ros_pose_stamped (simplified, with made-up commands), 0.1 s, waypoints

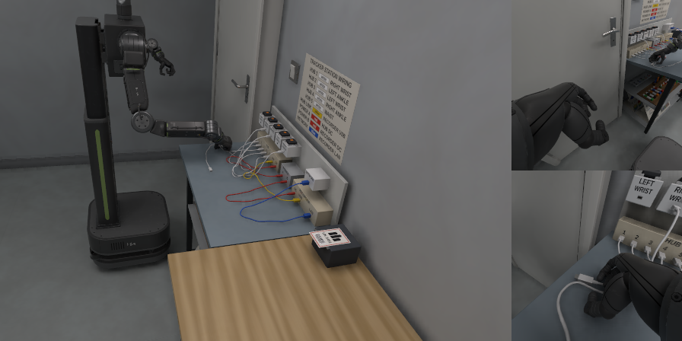R 460 -278 -1, -6 45 -89, 99 13 0, 13, tips 14 21 91, 14 57 92, 6 37 62, -8 34 55, -18 33 50. L 271 317 181, -14 -51 -85, -96 26 0, 11, tips 14 -23 90, 14 -56 91, 5 -36 62, -9 -34 56, -18 -33 50. Base. Camera 4 -1889 843, 32 81 -49, 94 -32 10
right_pose: {position: {x: 0.4602, y: -0.2780, z: -0.0005}, orientation: {x: -0.642, y: -0.729, z: -0.157, w: 0.176}}
right_gripper: {position: 0.0130}
right_thumb: {thumb_x: 0.0143, thumb_y: 0.0212, thumb_z: 0.0906}
right_index: {index_x: 0.0143, index_y: 0.0568, index_z: 0.0915}
right_middle: {middle_x: 0.0055, middle_y: 0.0370, middle_z: 0.0618}
right_ring: {ring_x: -0.0082, ring_y: 0.0339, ring_z: 0.0555}
right_little: {little_x: -0.0178, little_y: 0.0328, little_z: 0.0501}
left_pose: {position: {x: 0.2707, y: 0.3172, z: 0.1810}, orientation: {x: 0.584, y: -0.764, z: 0.167, w: 0.219}}
left_gripper: {position: 0.0106}
left_thumb: {thumb_x: 0.0141, thumb_y: -0.0229, thumb_z: 0.0904}
left_index: {index_x: 0.0145, index_y: -0.0562, index_z: 0.0914}
left_middle: {middle_x: 0.0048, middle_y: -0.0361, middle_z: 0.0621}
left_ring: {ring_x: -0.0086, ring_y: -0.0339, ring_z: 0.0558}
left_little: {little_x: -0.0182, little_y: -0.0329, little_z: 0.0498}
base: {forward: 0.0000, left: 0.0000, turn_left: 0.000}

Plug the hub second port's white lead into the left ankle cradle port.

right_pose: {position: {x: 0.4532, y: -0.2842, z: 0.0052}, orientation: {x: -0.648, y: -0.725, z: -0.157, w: 0.173}}
right_gripper: {position: 0.0126}
right_thumb: {thumb_x: 0.0143, thumb_y: 0.0211, thumb_z: 0.0907}
right_index: {index_x: 0.0141, index_y: 0.0567, index_z: 0.0917}
right_middle: {middle_x: 0.0055, middle_y: 0.0370, middle_z: 0.0619}
right_ring: {ring_x: -0.0083, ring_y: 0.0338, ring_z: 0.0555}
right_little: {little_x: -0.0185, little_y: 0.0327, little_z: 0.0501}
left_pose: {position: {x: 0.2710, y: 0.3178, z: 0.1807}, orientation: {x: 0.584, y: -0.764, z: 0.167, w: 0.219}}
left_gripper: {position: 0.0104}
left_thumb: {thumb_x: 0.0150, thumb_y: -0.0232, thumb_z: 0.0904}
left_index: {index_x: 0.0144, index_y: -0.0559, index_z: 0.0913}
left_middle: {middle_x: 0.0053, middle_y: -0.0359, middle_z: 0.0617}
left_ring: {ring_x: -0.0087, ring_y: -0.0342, ring_z: 0.0564}
left_little: {little_x: -0.0177, little_y: -0.0325, little_z: 0.0501}
base: {forward: 0.0001, left: 0.0001, turn_left: 0.001}
